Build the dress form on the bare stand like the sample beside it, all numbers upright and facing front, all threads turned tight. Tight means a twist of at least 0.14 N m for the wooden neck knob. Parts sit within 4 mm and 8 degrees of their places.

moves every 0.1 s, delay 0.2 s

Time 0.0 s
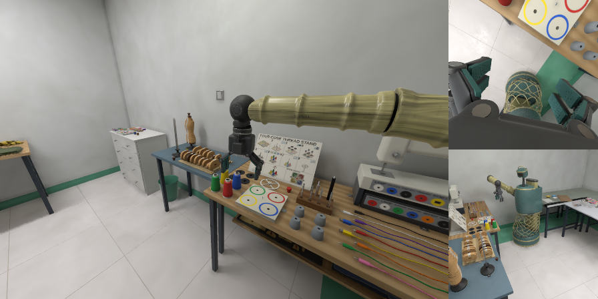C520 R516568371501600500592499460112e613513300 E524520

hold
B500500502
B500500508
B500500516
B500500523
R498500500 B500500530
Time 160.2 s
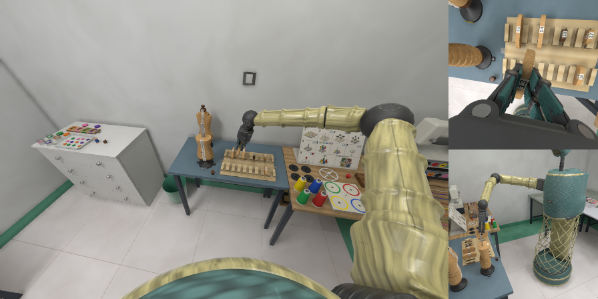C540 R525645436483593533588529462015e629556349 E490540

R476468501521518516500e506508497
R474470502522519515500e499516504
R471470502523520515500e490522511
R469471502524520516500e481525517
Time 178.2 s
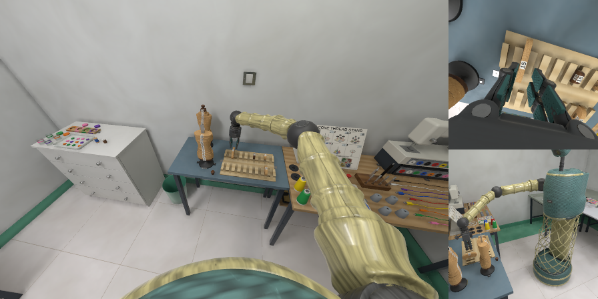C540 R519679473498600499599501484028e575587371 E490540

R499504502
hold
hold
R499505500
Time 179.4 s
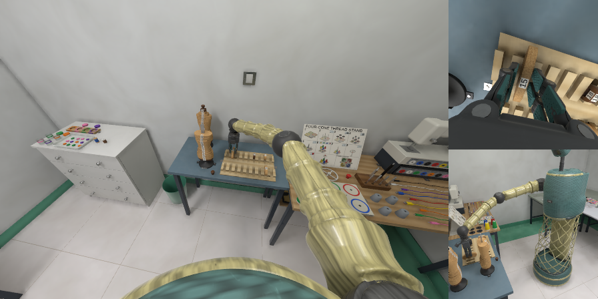C540 R518692475500600500599500484028e566596371 E490540

R500500499500500500471
hold
hold
hold
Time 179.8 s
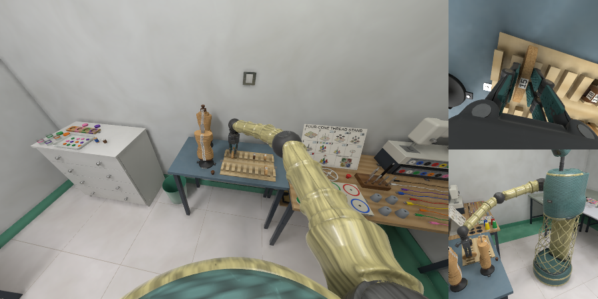C540 R518692475500600500599500484015e567596371 E490540

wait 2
R500488500
R499476500
R499462499501501501500
R497454496503502502500
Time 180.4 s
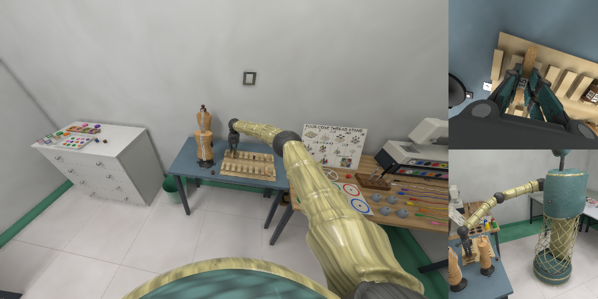C540 R518689475500600500599500484015e569593371 E490540

R496450493507506506500
R494450489512511510500
R492452488516515513500
R490455487520517514500
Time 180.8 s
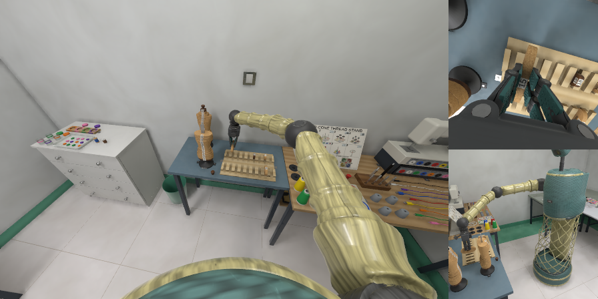C540 R517669473495599509597507477015e587578369 E490540

R489461486520517515500e550476481
R489466486519516515500
R489470487518515514500
R488473487517514513500
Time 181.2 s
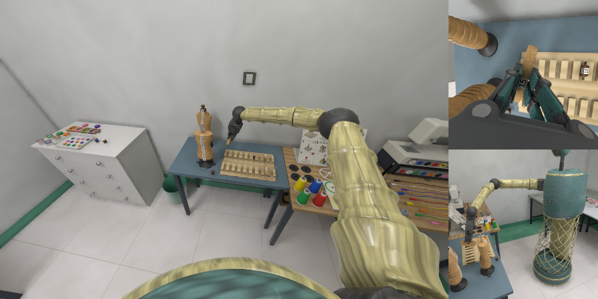C540 R513651467481590540584536460015e608566362 E490540

R488473487516514512500e519498490
R487472487517515512500e515508493
R485472486518516513500e511517496
R483470485520518514500e506523499
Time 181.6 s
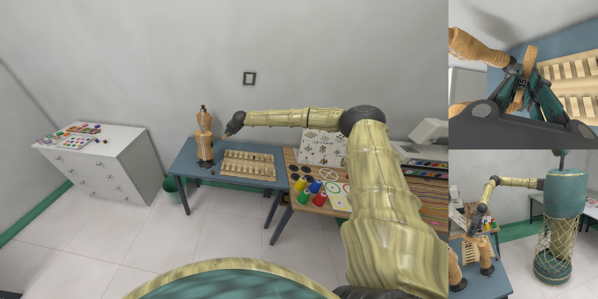C540 R508638461477571566565562456015e617564357 E490540

R481470485521519515500e496526504
R478469485522519515500e486527509
R475469485523520515500
R472471485524520516500
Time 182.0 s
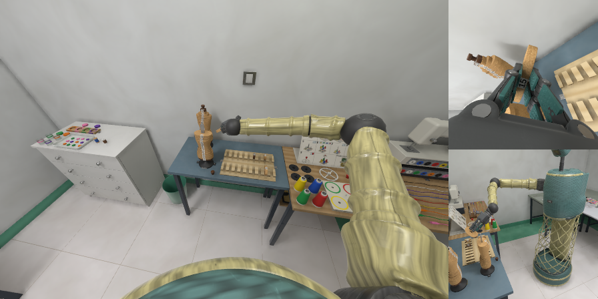C540 R500624455485544589538585464015e616574358 E490540

R465475485522519515500
R458475486520518513500e437521523
R455482489515514510500e436517520
R456494493509509506500e445514514
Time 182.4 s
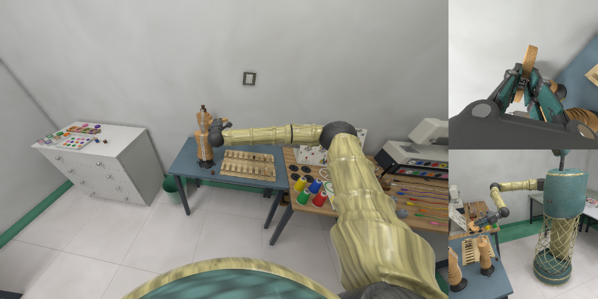C540 R487612448505512599508599488015e596583367 E490540

R464502498505504502500
R473510502502502500500
R482513503
R489511503
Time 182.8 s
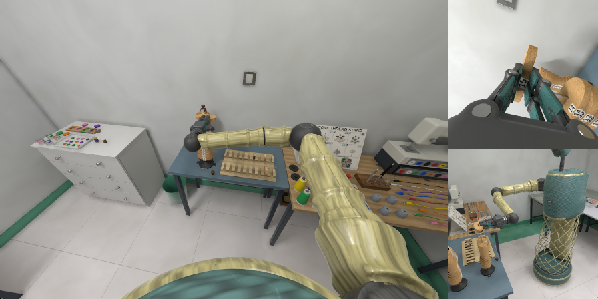C540 R470610445516500599500600500015e577588371 E490540

R495507501
R498503500
hold
hold
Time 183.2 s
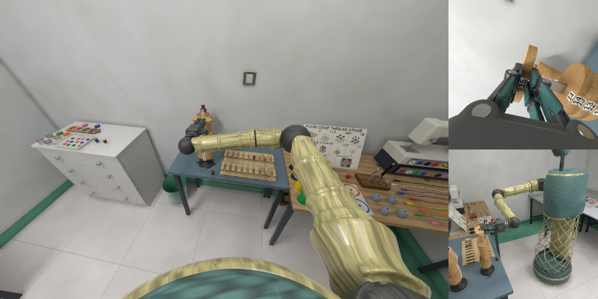C540 R466614446516500599500600500015e573589371 E490540

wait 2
R500501500
R499503500
R499505500
R500506500
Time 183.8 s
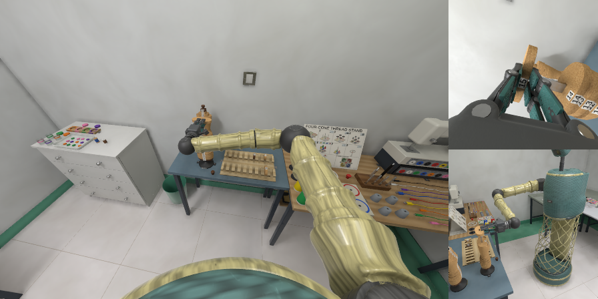C540 R465615447516500599500600500015e573590371 E490540

R500506500
R500505499
R500505499
R500506500
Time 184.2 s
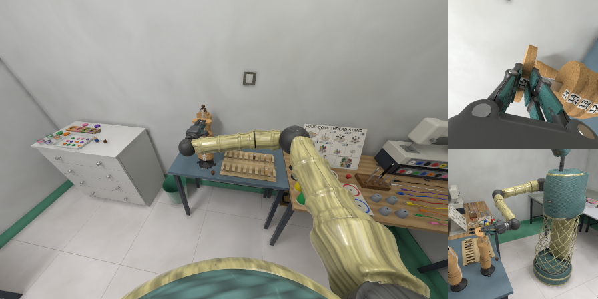C540 R465617446516500599500600500015e572591371 E490540

R499506500
R499505500
hold
hold
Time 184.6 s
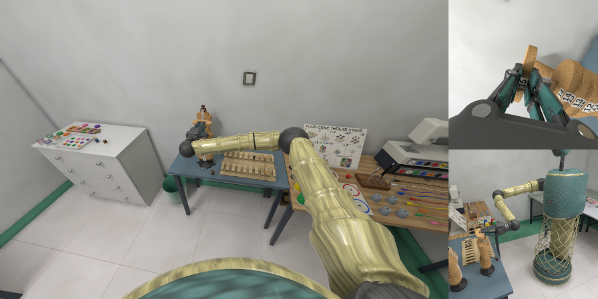C540 R465620447516500599500600500015e572592371 E490540

hold
R500510500
R500521500e500515498
R500523499
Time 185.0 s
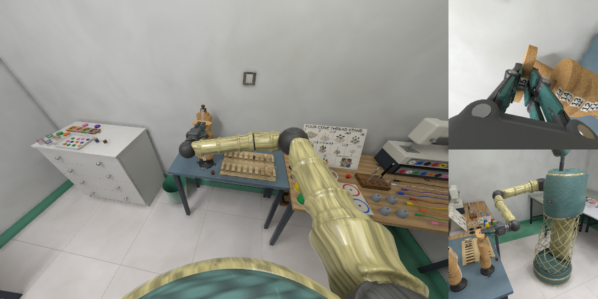C540 R465621447516500599500600500015e572593371 E490540

R500519499500500500510
R500511499500500500507
hold
hold
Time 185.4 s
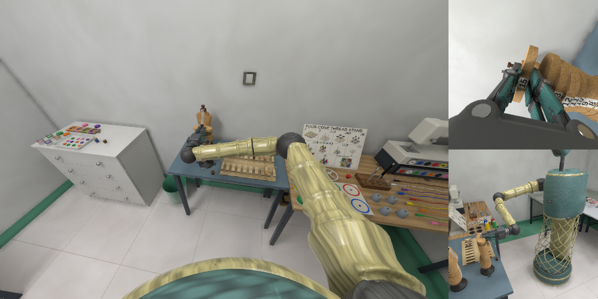C540 R465630446516500599500600500024e571598371 E490540

hold
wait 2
R498502490
R499503479500500500506
R511497469500499500500
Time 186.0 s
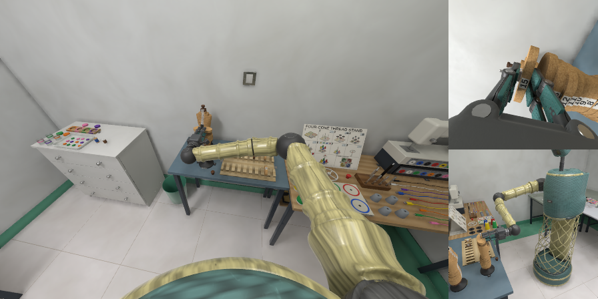C540 R465630445516500599500600500023e571598370 E490540

R527490465499499499500
R545490469495497496500e553489491
R556494478490494493500
R560500486485491490500
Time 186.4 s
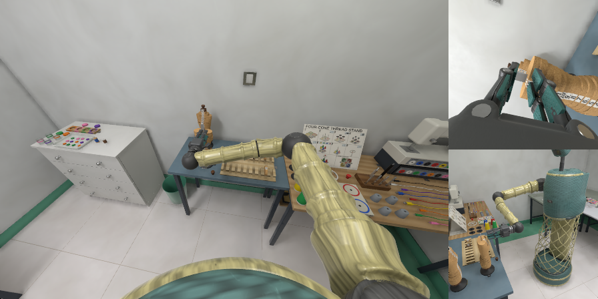C540 R476628431513503599503600496029e585595369 E490540

R559504490481489488500
R557507492478486486500e575471466
R556511494476484486500
R555514495476484486500
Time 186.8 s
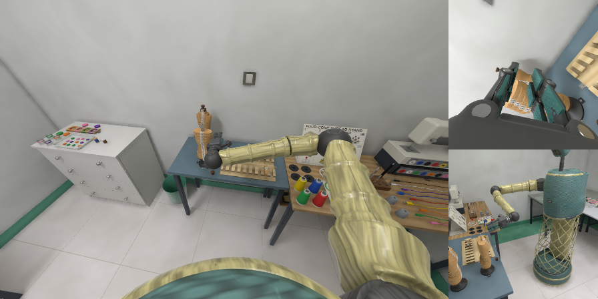C540 R498629427501524597520595476029e618583357 E490540

R554516496476483486500
R551518497475482486500e547474461
R550519497475481487500e537478465
R547520499477482488500e526481473
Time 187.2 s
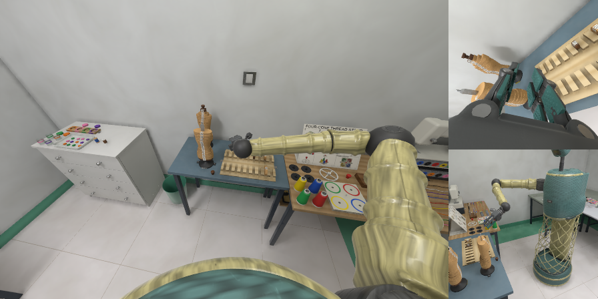C540 R522636425488557581548575454029e642571340 E490540

R544520500478482489500e516483481
R541522500478481488500e505477491
R542525500478480487500e497468498
R542526502479480487500e489473506
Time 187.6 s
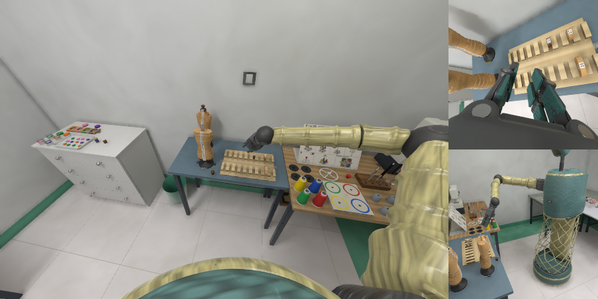C540 R542645424482583553573547451029e650563331 E490540

R542529503479480487500e487490511
R542536503480480487500e485505516
R543542505481481487500e483512519
R535548506486486490500
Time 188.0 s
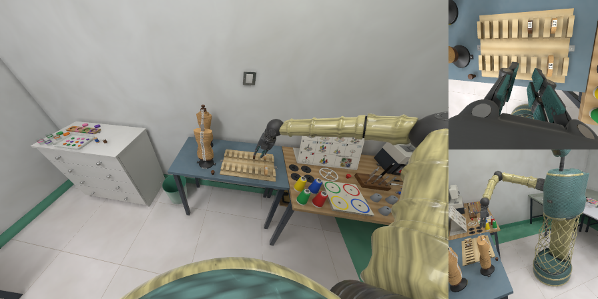C540 R561657425489597520593518467029e646558335 E490540

R525550507491491493500
R513542506496495496500
R502530505
R498516503
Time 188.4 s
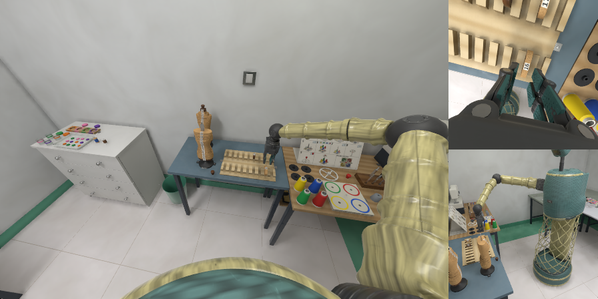C540 R574678428499600500599501484029e639566343 E490540

hold
hold
hold
R500505499
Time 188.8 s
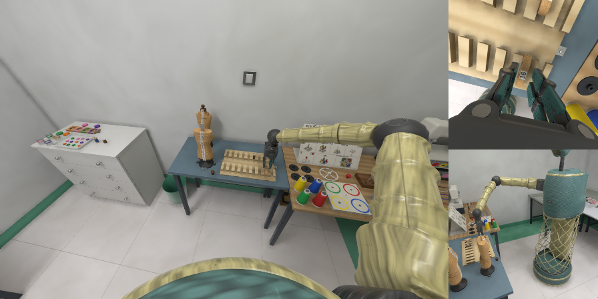C540 R574684429499600500599501484029e637567345 E490540

R500510499
R499515499
R499516499
R500513499
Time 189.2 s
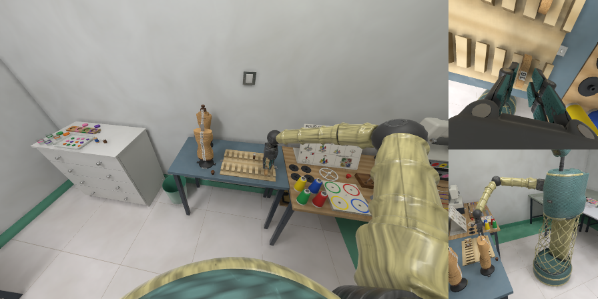C540 R574687429500600500599500484029e636569345 E490540

R500508500
R500504500
hold
hold
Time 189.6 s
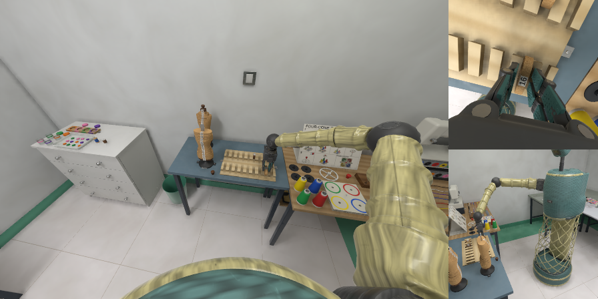C540 R574693429499600500599500484029e635571346 E490540

R499499499500500500471
hold
hold
hold
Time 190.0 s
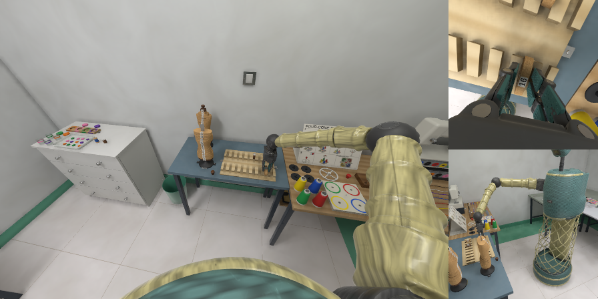C540 R574693429499600500599501484015e635571346 E490540

hold
hold
R500489500
R499476500
R496464500501501500500
